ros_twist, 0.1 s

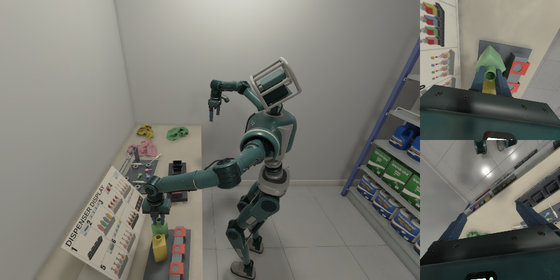R 401 -113 358, 0 0 -100, 0 100 0, 110. L 381 582 127, -1 1 -100, -93 -37 0, 23. Base. Camera -24 1039 883, 32 -81 -50, -92 -38 4

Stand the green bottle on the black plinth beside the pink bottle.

right_twist: {linear: {x: 0.000, y: 0.000, z: 0.000}, angular: {x: 0.00, y: 0.00, z: 0.00}}
right_gripper: {position: 0.110}
left_twist: {linear: {x: 0.000, y: 0.000, z: 0.140}, angular: {x: 0.00, y: 0.00, z: -0.13}}
left_gripper: {position: 0.015}
cmd_vel: {linear: {x: 0.000, y: 0.000}, angular: {z: 0.00}}
